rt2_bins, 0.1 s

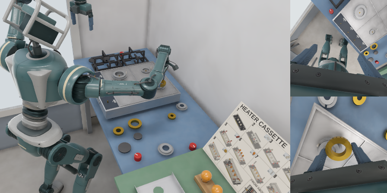R 535 -391 156, -1 0 -100, -98 -18 1, 67. L 352 22 462, 0 0 -100, 0 -100 0, 110. Base. Camera -634 -951 1066, 68 38 -62, 53 -85 6

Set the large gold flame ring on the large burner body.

0 134 133 125 128 128 128 125 128 128 128 128 128 128 0 128 128 128
